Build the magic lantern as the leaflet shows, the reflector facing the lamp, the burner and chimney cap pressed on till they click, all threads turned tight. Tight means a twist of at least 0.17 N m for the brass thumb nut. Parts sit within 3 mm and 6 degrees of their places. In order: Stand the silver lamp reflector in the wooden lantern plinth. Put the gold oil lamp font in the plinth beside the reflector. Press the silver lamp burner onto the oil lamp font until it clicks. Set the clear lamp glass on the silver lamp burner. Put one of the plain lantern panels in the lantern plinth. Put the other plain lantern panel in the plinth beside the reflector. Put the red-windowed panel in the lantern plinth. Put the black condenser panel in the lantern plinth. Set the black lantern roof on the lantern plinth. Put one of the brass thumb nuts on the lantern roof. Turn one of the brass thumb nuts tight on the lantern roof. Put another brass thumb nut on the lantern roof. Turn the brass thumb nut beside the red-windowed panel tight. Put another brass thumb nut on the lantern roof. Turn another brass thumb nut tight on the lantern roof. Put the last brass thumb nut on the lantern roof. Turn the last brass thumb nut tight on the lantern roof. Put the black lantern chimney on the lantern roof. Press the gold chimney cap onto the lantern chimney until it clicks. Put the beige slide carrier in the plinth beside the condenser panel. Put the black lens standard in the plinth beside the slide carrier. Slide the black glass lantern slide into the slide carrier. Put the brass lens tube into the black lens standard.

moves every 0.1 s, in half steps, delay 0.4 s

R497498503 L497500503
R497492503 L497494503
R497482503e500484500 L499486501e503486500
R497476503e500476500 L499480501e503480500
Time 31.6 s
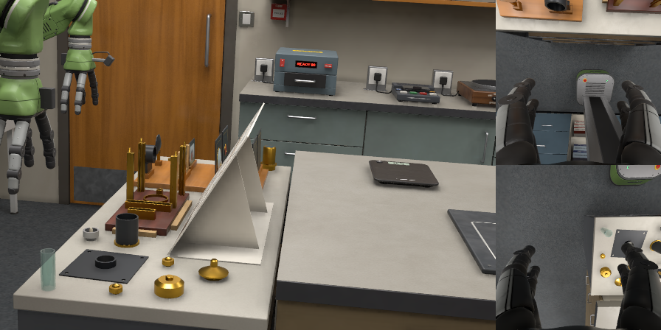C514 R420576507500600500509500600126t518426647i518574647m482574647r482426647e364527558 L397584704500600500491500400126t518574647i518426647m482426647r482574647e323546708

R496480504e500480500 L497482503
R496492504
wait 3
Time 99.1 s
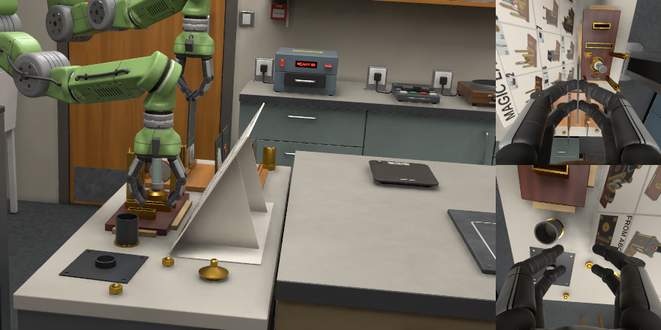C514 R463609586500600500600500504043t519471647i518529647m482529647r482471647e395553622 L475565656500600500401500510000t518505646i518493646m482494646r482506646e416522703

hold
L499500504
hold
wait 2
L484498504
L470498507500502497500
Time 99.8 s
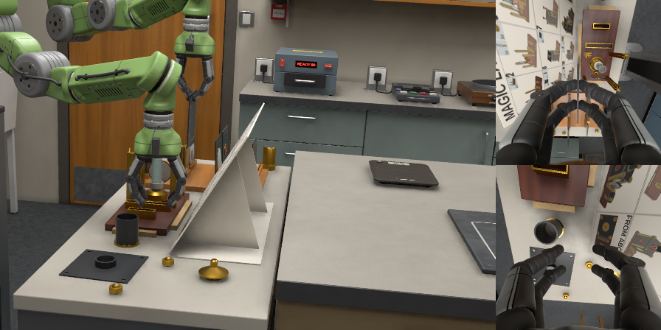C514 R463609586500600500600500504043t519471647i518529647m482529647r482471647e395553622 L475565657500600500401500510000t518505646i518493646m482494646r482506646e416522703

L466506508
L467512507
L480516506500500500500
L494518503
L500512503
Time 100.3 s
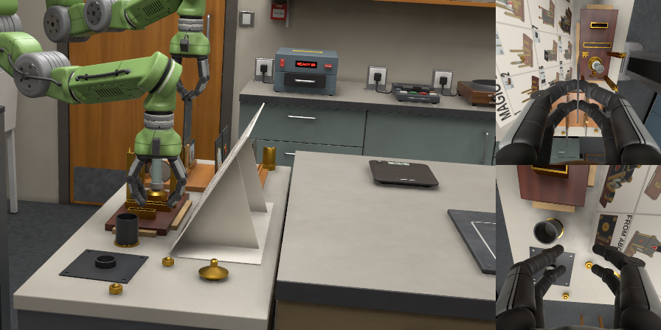C514 R464609586500600500600500504043t519471647i518529647m482529647r482471647e395553622 L471566657501600500401501511000t518505646i518493646m482494646r482506646e412524705

hold
L497498503i500541467r500463473
hold
hold
hold
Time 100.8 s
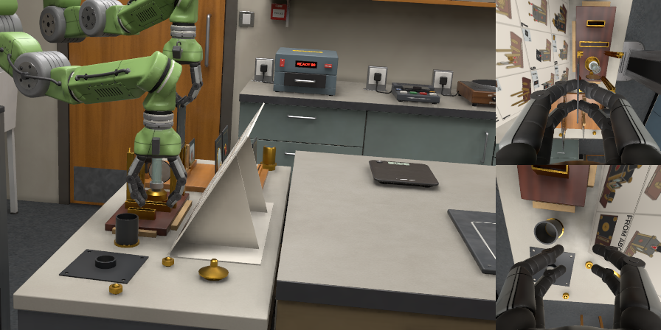C514 R464609585500600500600500504043t519471647i518529647m482529647r482471647e395553622 L469570658501600500401501511000t518505646i518493646m482494646r482506646e411526706

hold
L499500501
L499502501
L499504501
L499506501
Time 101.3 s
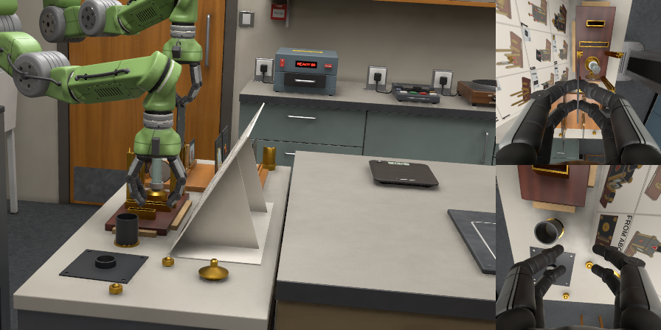C514 R463609586500600500600500504043t519471647i518529647m482529647r482471647e395553622 L468570658501600500401501511000t518505646i518493646m482494646r482506646e410526706

L497508503
L497508503
L497508503
hold
hold
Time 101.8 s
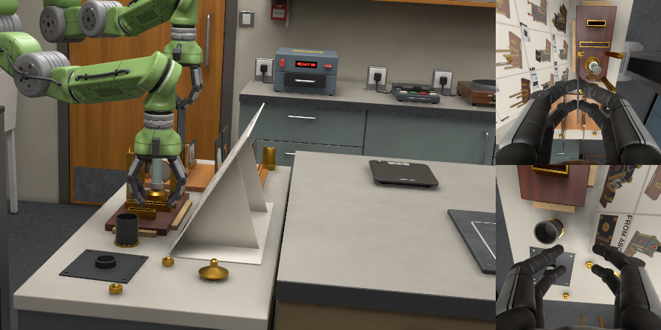C514 R463609586500600500600500504043t519471647i518529647m482529647r482471647e395553622 L468571658501600500401501511000t518505646i518493646m482494646r482506646e410527706

hold
L497508503
L497522503
L499538501
L499552501499500499500
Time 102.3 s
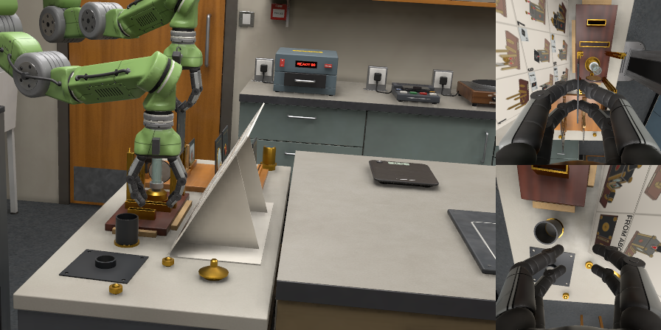C514 R464609586500600500600500504043t519471647i518529647m482529647r482471647e395553622 L468573658501600500401501511000t518505646i518493646m482494646r482506646e410528706

Re501498499 L497560503e497542503
L497562503
L497560503
L499558501
L499552501
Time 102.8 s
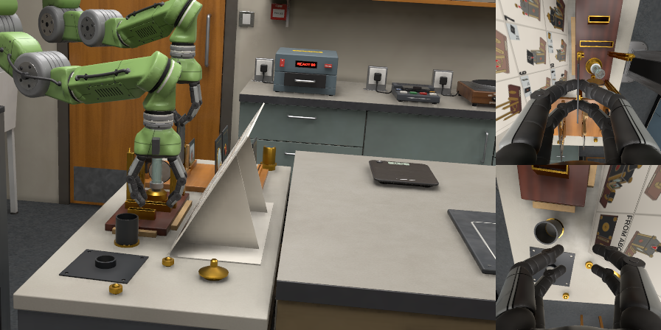C514 R464609586500600500600500504043t519471647i518529647m482529647r482471647e395553622 L468584658501600500401501511000t518505646i518493646m482494646r482506646e409535707

L499540501
L499530501
L499520501
L499508501
hold
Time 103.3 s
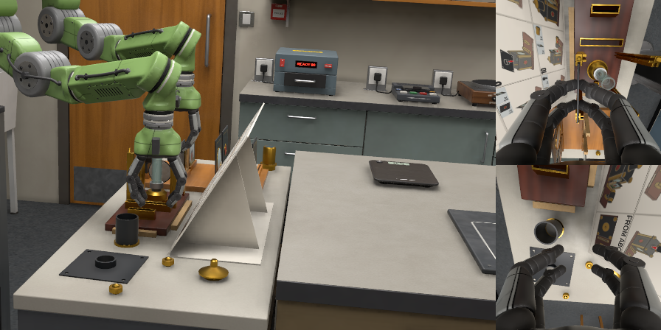C514 R463609586500600500600500504043t519471647i518529647m482529647r482471647e395553622 L468600658501600500401501511000t518505646i518494646m482494646r482506646e409542708

hold
Lt500484491i500524486m500523487r500480489
Lt500501500i500501500m500501500r500499500
Li500499500m500499500r500501500
Lt500501500i500499500m500499500r500501500
Lt500501499i500499499m500499499r500501499
Lt500502499i500498499m500498499r500502499
Lt500507500i500493500m500493500r500507500
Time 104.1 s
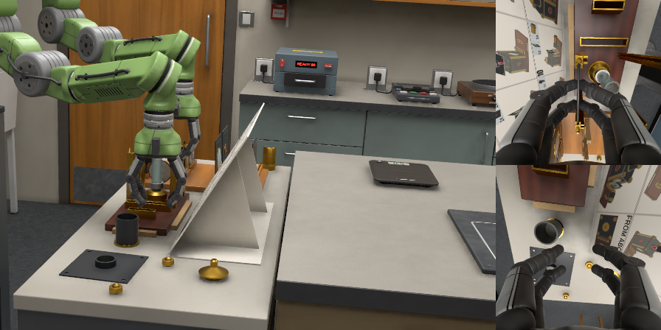C514 R463609586500600500600500504043t519471647i518529647m482529647r482471647e395553622 L469602658502600500401502511001t518508647i518491647m482492647r482508647e409544708

hold
hold
L497488503t500502500m500497500
L497476503m500499500
L499464504500504500500
L503454506500510500500
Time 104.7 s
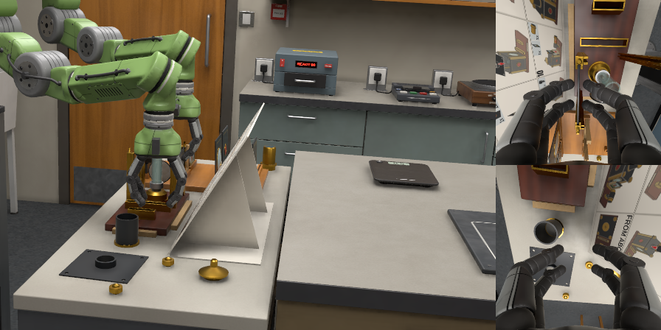C514 R463609585500600500600500504043t519471647i518529647m482529647r482471647e395553622 L468602658502600500401502511015t518515647i518484647m482485647r482515646e409544708

L513442516501524501500
L523436526501540501500
L532442535501556501500
L538452544501568501500
L538472547501576501500
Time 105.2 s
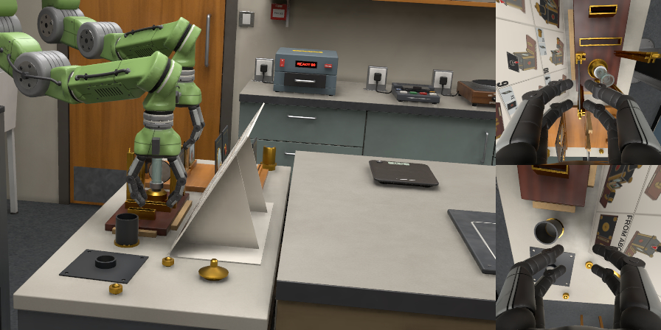C514 R463609586500600500600500504043t519471647i518529647m482529647r482471647e395553622 L470592659502600500402502520016t518516646i518484647m482484646r482516646e410539708

L538488544501578499500
L534498540501580499500
L530504538501580501500
L527508535501580501500
L527510533501580499500
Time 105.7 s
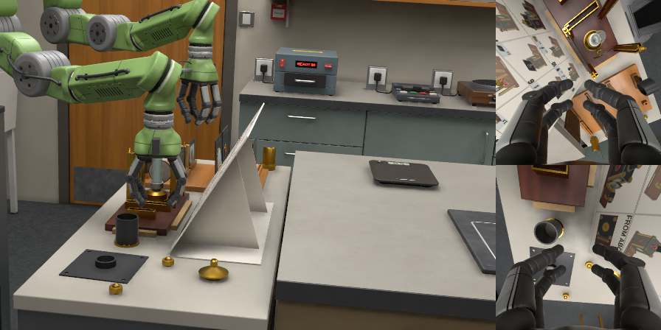C514 R464609586500600500600500504043t519471647i518529647m482529647r482471647e395553622 L480582670501600500434501575016t518516646i518484647m482484646r482516646e416536710

L527510533500580497500
L525510531500580500500
L525510531500580500500
L527510533500580500500
L527512533501580499500
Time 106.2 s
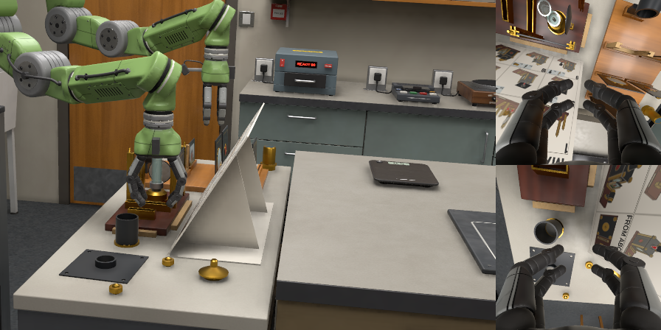C514 R463609586500600500600500504043t519471647i518529647m482529647r482471647e395553622 L489584680501600500513500599016t518516646i518484647m482484646r482516646e421540713

L528512534501580499500
L531512537500580500500
L537512540500580500500
L544512547499578499500
L548514554499574499500
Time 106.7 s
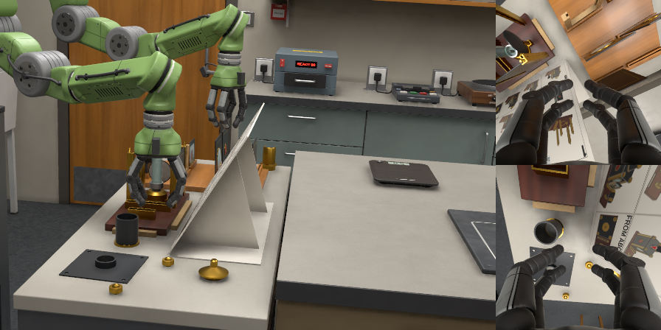C514 R463609586500600500600500504043t519471647i518529647m482529647r482471647e395553622 L497587687500600500573500568016t518516646i518484647m482484646r482516646e427543715

L551512554500562497500
L548508551500548497500
L535506538500532497500
L520506523501518499500
L506502511
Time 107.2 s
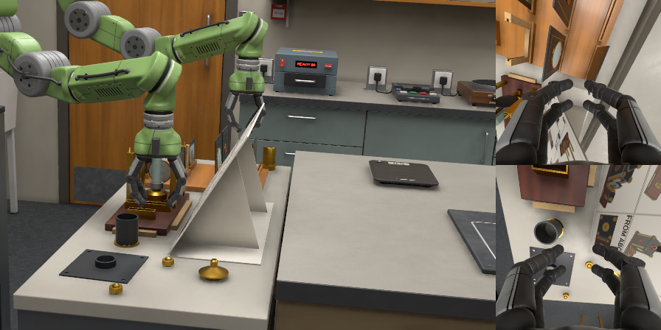C514 R464609586500600500600500504043t519471647i518529647m482529647r482471647e395553622 L510592700499600500600501505016t518516646i518484647m482484646r482516646e436543720

L499498504
hold
L497498500499500499500
hold
hold
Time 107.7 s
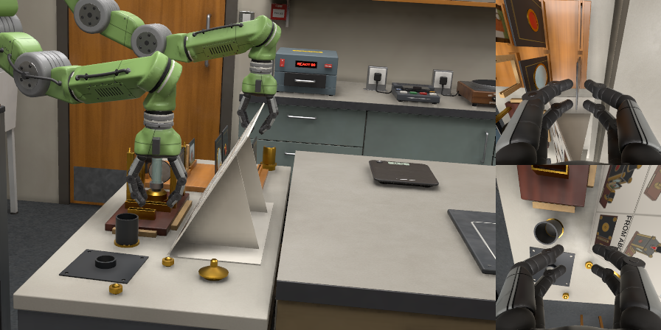C514 R464609586500600500600500504043t519471647i518529647m482529647r482471647e395553622 L515593706499600500599501488016t518516646i518484647m482484646r482516646e441541722

L496506499500500497500
L492516497499500493500
L492530497499500493500
L494540497500500494500
L497534500
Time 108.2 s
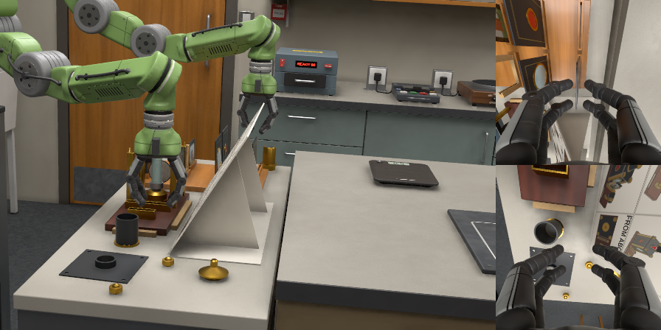C514 R464609586500600500600500504043t519471647i518529647m482529647r482471647e395553622 L515594705501600500599499488016t518516646i518484647m482484646r482516646e440542722

L497522503
L497510503
hold
hold
Lt500497500i500503500m500503500r500498500
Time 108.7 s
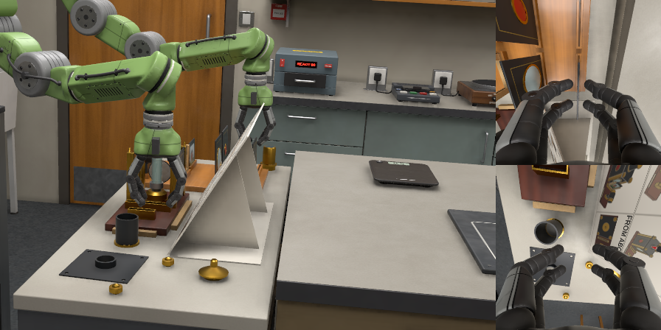C514 R463609586500600500600500504043t519471647i518529647m482529647r482471647e395553622 L515602705504600500599496488016t518516646i518484647m482484646r482516646e437547722

Lt500495500i500506500m500505500r500496500
Lt500495500m500505500r500496500
Lt500495500i500506500m500505500r500496500
Lt500495500i500506500m500505500r500496500
Lt500495500i500506500m500505500r500496500
Lt500499500i500501499m500505500r500495500
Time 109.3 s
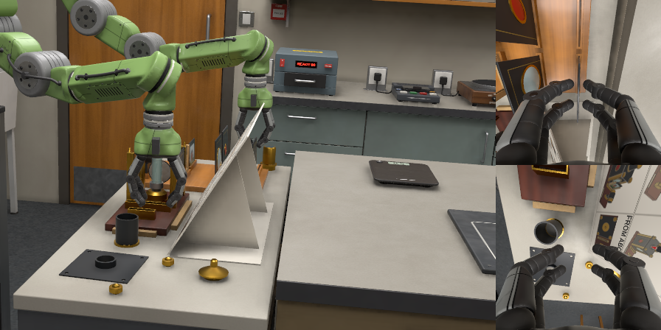C514 R463609586500600500600500504043t519471647i518529647m482529647r482471647e395553622 L515603705505600500599495488009t518512647i518488647m482487647r482513646e436547722

Lt500500499i500501499m500501500r500495500
Lt500493497i500511495m500509496r500492497
Lt500481490i500528485m500526485r500476486
L499500501t500471482i500540471m500539471r500463473
Lt500469480i500543467m500541468r500461469
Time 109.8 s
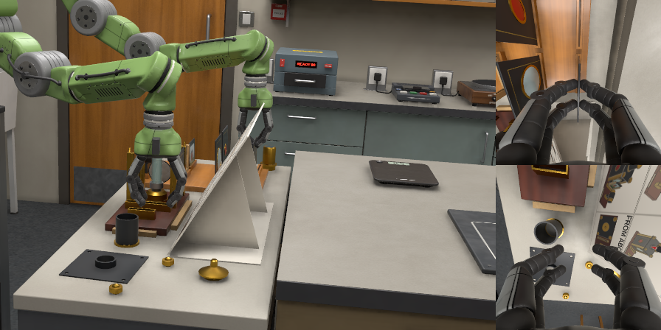C514 R463609586500600500600500504043t519471647i518529647m482529647r482471647e395553622 L515602705505600500599495488001t518509647i518492647m482492647r482509647e436547722

L497496500t500470480
L496490501
L496480501
L496470501
L496458501500498500500
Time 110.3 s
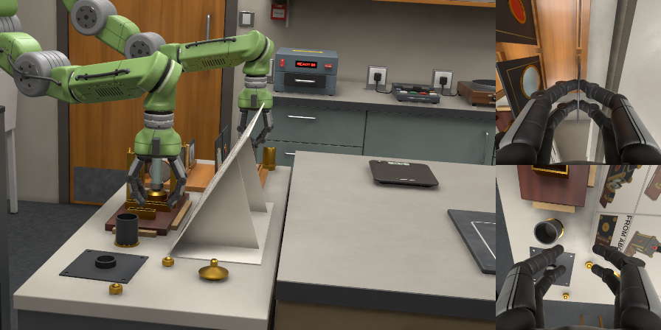C514 R464609586500600500600500504043t519471647i518529647m482529647r482471647e395553622 L515603705504600500599496488000t518506646i518494646m482494646r482506646e437547722

L493440499500488500500
L489424494499474501500
L480418486497458503500
L473420479497442503500
L469430474497430503500
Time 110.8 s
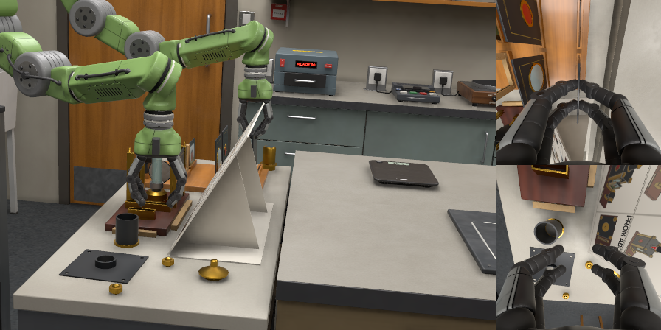C514 R464609586500600500600500504043t519471647i518529647m482529647r482471647e395553622 L514593704505600500600495492000t518506646i518494646m482494646r482506645e437545722

L469440472499424504500
L468450473497422506500
L465456470497422506500
L456466473499422504500
L448474473499424504500
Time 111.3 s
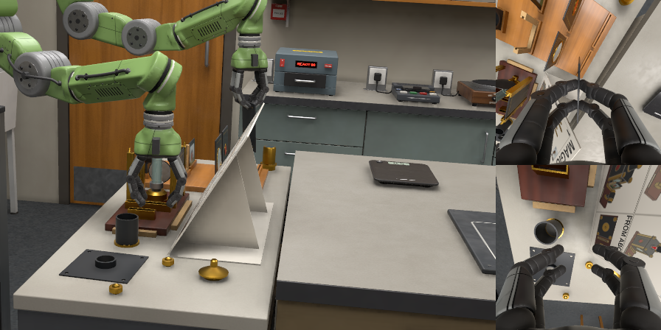C514 R463609586500600500600500504043t519471647i518529647m482529647r482471647e395553622 L508573698504600500589496546000t518506646i518494646m482494646r482506645e435535719

L435486472499426504500
L427498466499432504500
Re503502500 L428504464500446503500e449482497
Re503504500 L438506466500462503500e459488496
L456506476500478503500e476502496
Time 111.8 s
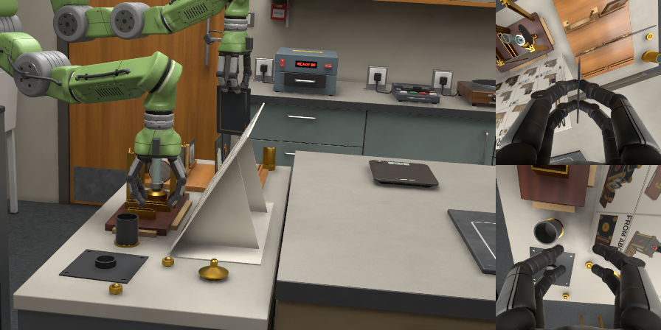C514 R464609586500600500600500504043t519471647i518529647m482529647r482471647e395553622 L495565690502600500536499593000t518506646i518494646m482494646r482506645e425526717

L475506486500488503500e490504496
L489502494e497500497
L494502500e501498499
Le503500500
hold
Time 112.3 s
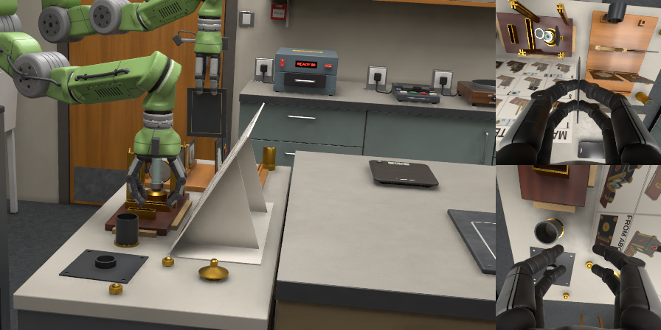C514 R463609586500600500600500504043t519471647i518529647m482529647r482471647e395553622 L481566682500600500504500600000t518506646i518494646m482494646r482506645e415525716

B499500500
B490501500
B475503500
B462505500
B456505500
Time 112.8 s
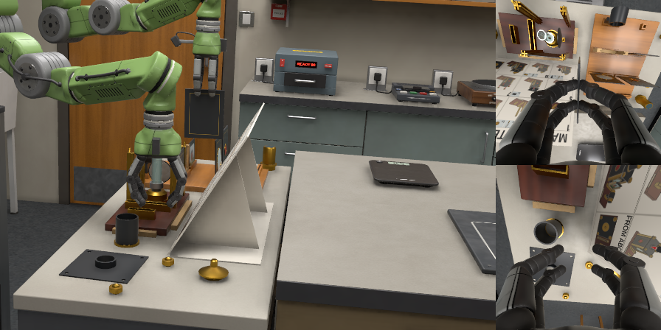C514 R463609586500600500600500504043t519471647i518529647m482529647r482471647e395553622 L481567682500600500504500600000t518506646i518494646m482494646r482506645e414525716

B459505500
B472504500
B489501500
hold
hold
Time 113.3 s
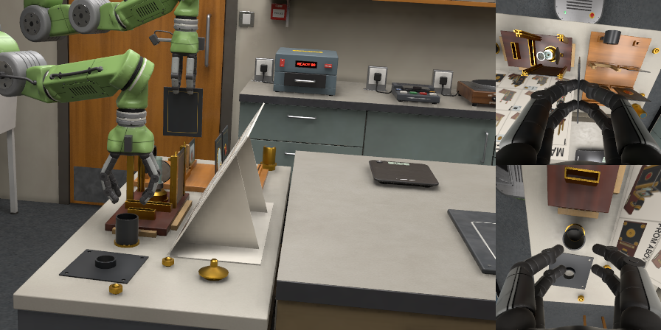C514 R443608590501600500600499504043t519471647i518529647m482529647r482471647e376554626 L460566686500600500504500600000t518506646i518494646m482494646r482506645e395525720

hold
L489492503499500499500
hold
hold
hold
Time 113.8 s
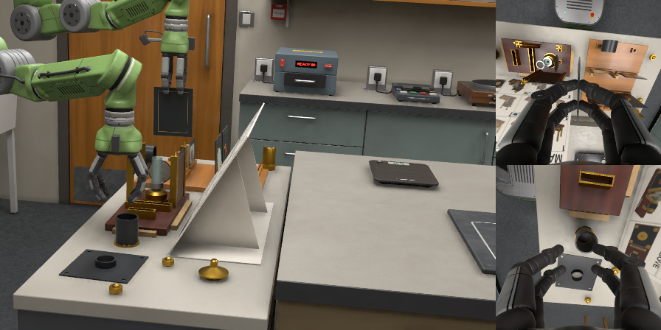C514 R445610590499600500600501504043t519471647i518529647m482529647r482471647e374553626 L462568686499600501504499600000t518506646i518494646m482494646r482506645e394525720

hold
hold
L497498486500502500500
L485492476500506500500
L477488472500508500500
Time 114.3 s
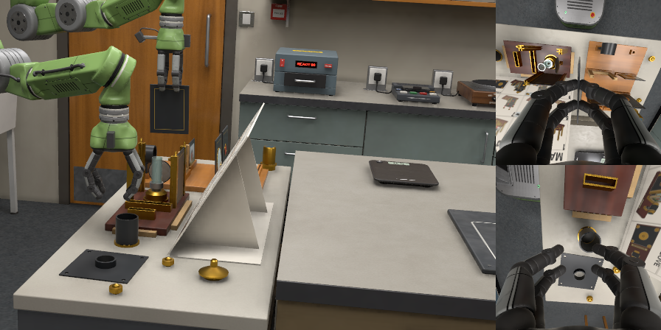C514 R441608590501600500600499504043t519471647i518529647m482529647r482471647e374553626 L459566687500600500504500600000t518506646i518494646m482494646r482506645e393525720

L479490473500508500500
L490494484499506499500
hold
Lt500471481i500542468m500541468
hold
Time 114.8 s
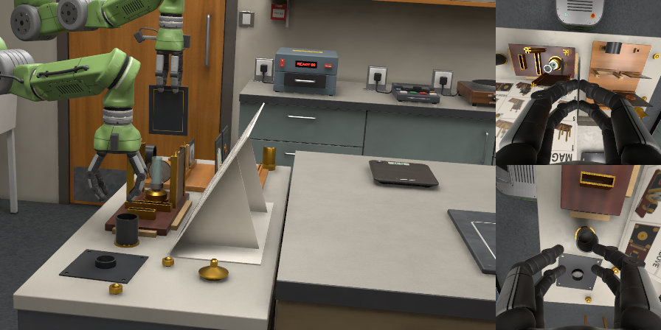C514 R442609590500600500600500504043t519471647i518529647m482529647r482471647e374554626 L457565680500600500509500600000t518506646i518494646m482494646r482506645e393524718

L497498500
L493496490
L493498479499500501500
L497504475
L500512475499502501500
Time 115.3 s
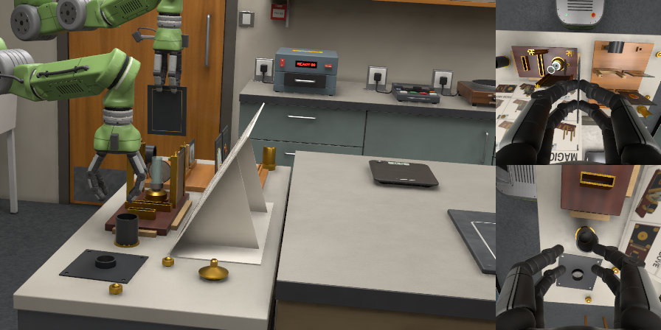C514 R442609590500600500600500504043t519471647i518529647m482529647r482471647e374553626 L457565679500600500510500600000t518506646i518494646m482494646r482506645e393524717

L499518484
L497516497
L496510504
hold
hold
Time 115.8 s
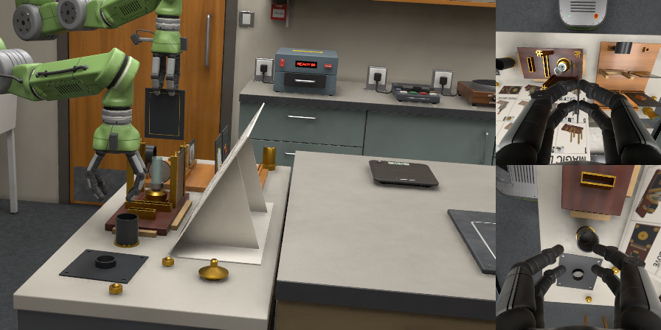C514 R442609590500600500600500504043t519471647i518529647m482529647r482471647e374553626 L457568673499600499511501599000t518506646i518494646m482494646r482506645e395524714

hold
hold
L499498499
L497500500
L496502501
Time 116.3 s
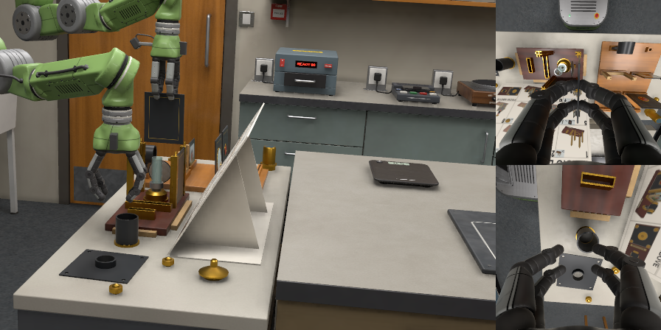C514 R442609590500600500600500504043t519471647i518529647m482529647r482471647e374553626 L456569673499600499511501599000t518506646i518494646m482494646r482506645e394525715

L497504503
L497506503
L497510503
L499510501
L499506501
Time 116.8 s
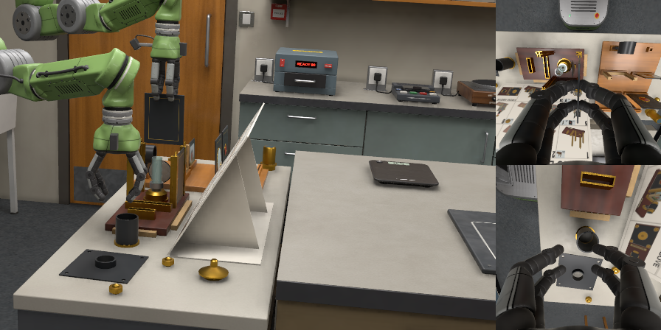C514 R442609590500600500600500504043t519471647i518529647m482529647r482471647e374553626 L456570673499600499511501599000t518506646i518494646m482494646r482506645e394526714

L499502501
hold
hold
hold
hold
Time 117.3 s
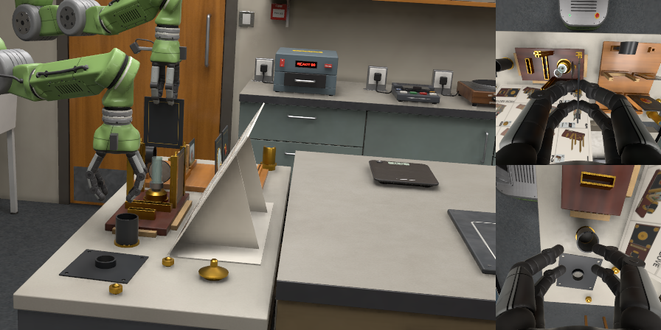C514 R442609590500600500600500504043t519471647i518529647m482529647r482471647e374553626 L456572672498600499511501599000t518506646i518494646m482494646r482506645e394527714

L499508504
L499520504
L497538503
L499554501
L499560501499500499500
L499560501
L497562503
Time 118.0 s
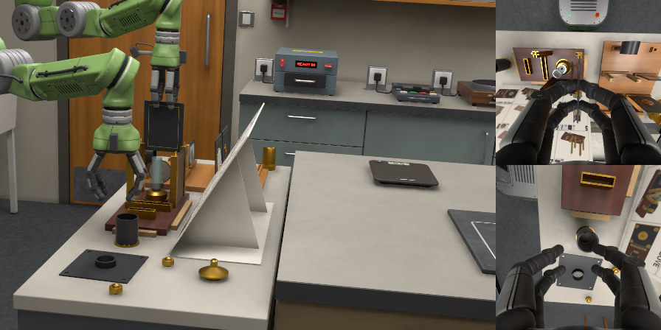C514 R442609590500600500600500504043t519471647i518529647m482529647r482471647e374553626 L456577673498600499511501599000t518506646i518494646m482494646r482506645e394530715

L499562501
Re501498499 L499554501e499534501
L499540501
L497528500i500541469r500461469
L497518500
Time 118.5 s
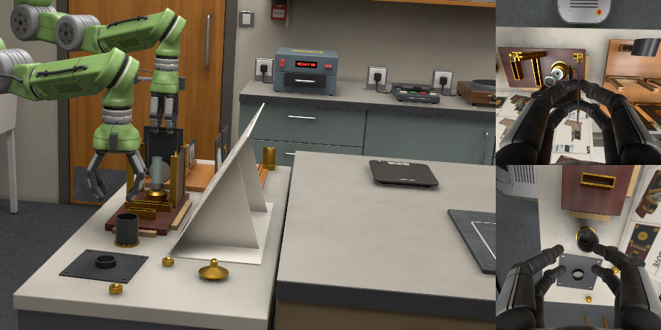C514 R442609590500600500600500504043t519471647i518529647m482529647r482471647e374553626 L456595673498600499511501599000t518506646i518494646m482494646r482506645e393539715

L499510501
hold
hold
hold
Lt500484492i500523487m500523486r500478487
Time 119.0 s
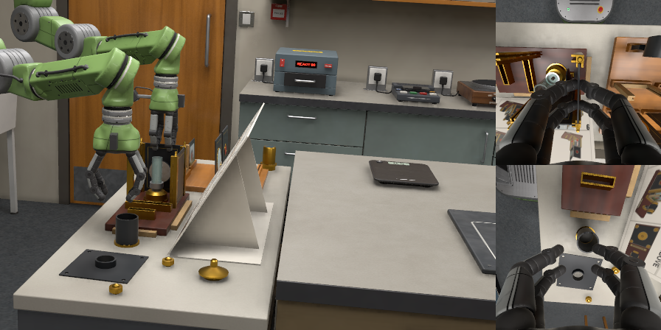C514 R442609590500600500600500504043t519471647i518529647m482529647r482471647e374553626 L456602673499600499510502599000t518506646i518494646m482494646r482506645e392543716

Lt500501500i500501500m500501500r500499500
Li500499500m500499500r500501500
Lt500501500i500499500m500499500r500501500
L499500501t500501499i500499499m500499499r500501499
Lt500502499i500498499m500498499r500501499
Lt500506500i500492500m500493500r500506500
Lt500506500i500493500r500507500
Lt500504501r500504501
Lt500501500
L496498501
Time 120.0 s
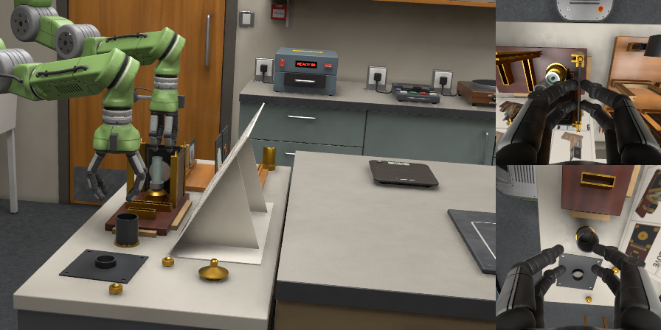C514 R442609590500600500600500504043t519471647i518529647m482529647r482471647e374553626 L456602673499600499511502599006t518512646i518489646m482490646r482511646e392543716

hold
hold
hold
L497488503t500501500i500499500m500499500r500501500
L497474503
L499458504500498500500
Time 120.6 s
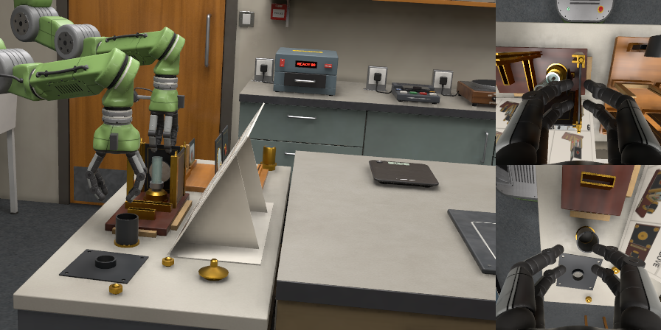C514 R442609590500600500600500504043t519471647i518529647m482529647r482471647e374553626 L456602672499600499511502599015t518515646i518485646m482485646r482515647e392543716

L501446507500494500500
L511444525500488500500
L525450548500480500500
L539460574500464500500
L549472595501448501500
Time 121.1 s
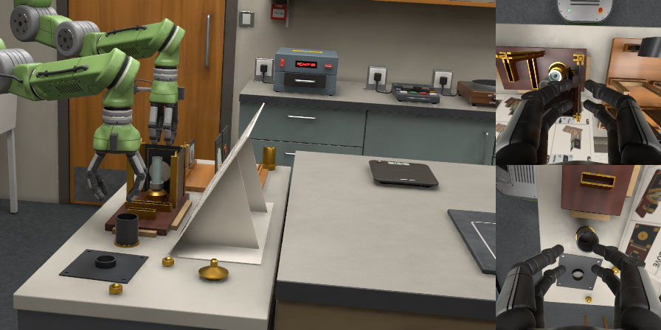C514 R442609590500600500600500504043t519471647i518529647m482529647r482471647e374553626 L456594673499600498509502600016t518516646i518484646m482484646r482516647e392540716

L551488599500434500500
L549500595501426499500
L544510586501422499500
Re503498500 L541516584501420496500e521504527
L541520584501420496500e523506528
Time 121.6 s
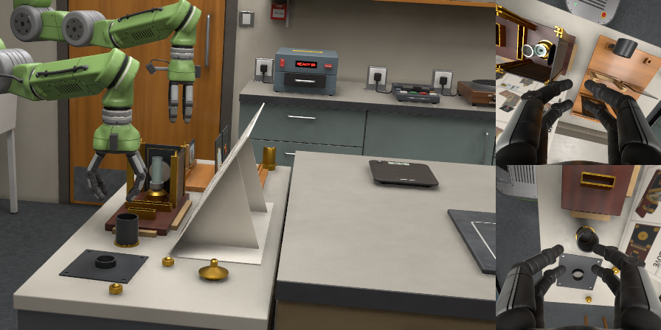C514 R442609590500600500600500504043t519471647i518529647m482529647r482471647e374553626 L468585693500600498468502595017t518516646i518484646m482484646r482516647e397534723

Re503498500 L545524588500422497500e527502530
L551522593499430496500
L552518598499442496500
L546510586500458497500
L538502569500474497500
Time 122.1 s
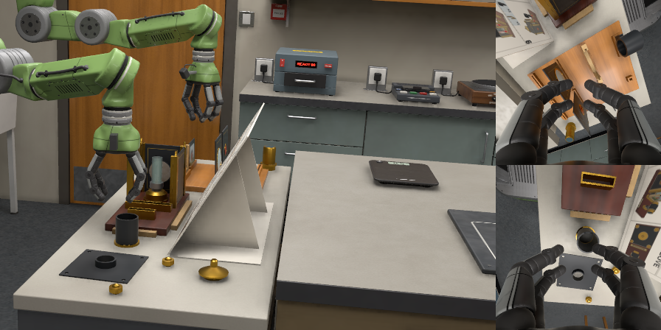C514 R442609590500600500600500504043t519471647i518529647m482529647r482471647e374553626 L481590717502600499412502547017t518516646i518484646m482484646r482516647e403533731

L525500545500486497500
L514498525501494499500
L506498511501498499500
hold
R497498500
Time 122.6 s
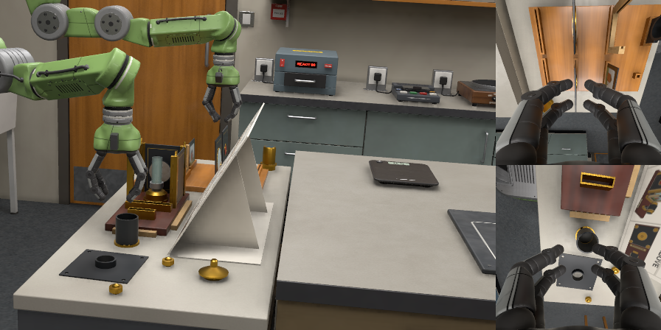C514 R442609590500600500600500504043t519471647i518529647m482529647r482471647e374553626 L493593738503600499401503512017t518516646i518484646m482484646r482516647e413530739

hold
hold
hold
hold
L497498497
hold
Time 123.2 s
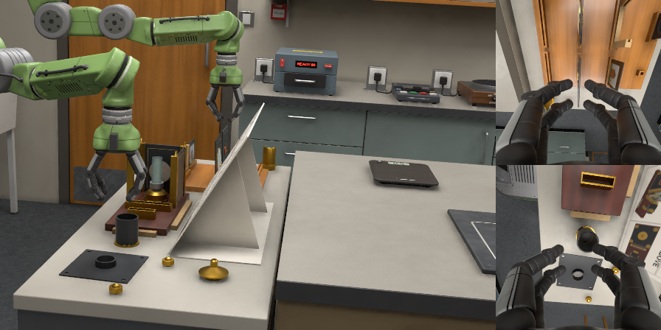C514 R442609590500600500600500504043t519471647i518529647m482529647r482471647e374553626 L494593739504600499401504512017t518516646i518484646m482484646r482516647e414530740

hold
hold
L497508503
L494518503500500497500
L494532503
L496540501
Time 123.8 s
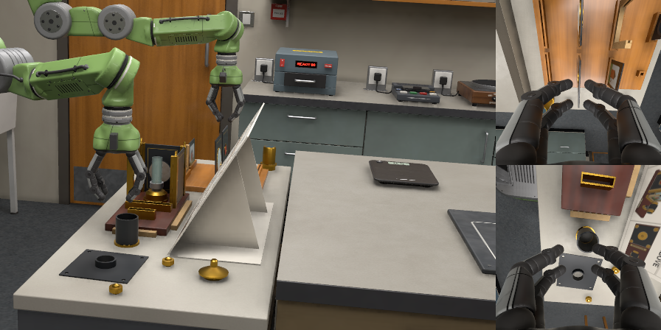C514 R442609590500600500600500504043t519471647i518529647m482529647r482471647e374553626 L494593739504600500401504512017t518516646i518484646m482484646r482516647e414530740

L499534501
L500522500
L497510500
hold
hold
